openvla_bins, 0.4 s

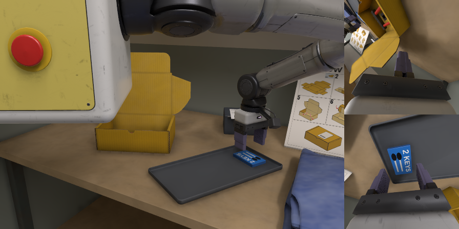R 233 83 875, 1 95 32, -87 16 -47, 66. L -327 -93 1084, 71 69 14, -46 29 84, 0. Base. Camera 417, -1 -95 -31

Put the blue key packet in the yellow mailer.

128 144 131 128 129 128 178 128 128 128 128 128 128 0 128 128 128
